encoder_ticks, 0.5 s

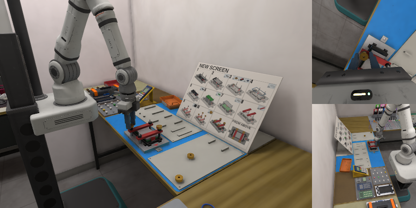R joints 60 27 135 1 19 -5, 242 -319 892, 0 0 -100, 83 55 0, 31. Torso joints 543. Base. Camera -90 -1068 1305, 49 79 -37, 84 -54 -3
2735,2353,3579,2054,2262,1996,31,543,0,0,2048

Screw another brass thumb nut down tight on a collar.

2735,2352,3581,2054,2257,1241,31,543,0,0,2048
